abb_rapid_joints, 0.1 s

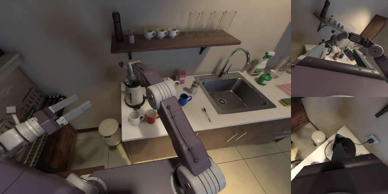R joints -17 57 48 0 38 135, 697 10 256, 57 18 -80, 75 -51 43, 0. L joints 57 7 137 76 94 53, 371 204 445, 69 -72 -9, -67 -68 31, 110. Torso joints 816. Camera 20 -10 817, 67 -10 -74, -15 -99 0
T_ROB_R: MoveAbsJ [-17.2,57.1,48.4,-0.2,37.5,135.3], vmax, fine, tool0;
T_ROB_R: g_MoveTo 0.0;
T_ROB_L: MoveAbsJ [57.3,6.6,137.3,76.0,93.7,53.2], vmax, fine, tool0;
T_ROB_L: g_MoveTo 110.0;
Set_torso [816.0];

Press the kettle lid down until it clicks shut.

T_ROB_R: MoveAbsJ [-17.2,57.3,48.1,-0.2,37.7,135.3], vmax, fine, tool0;
T_ROB_R: g_MoveTo 0.6;
T_ROB_L: MoveAbsJ [57.2,6.7,137.2,76.1,93.6,53.2], vmax, fine, tool0;
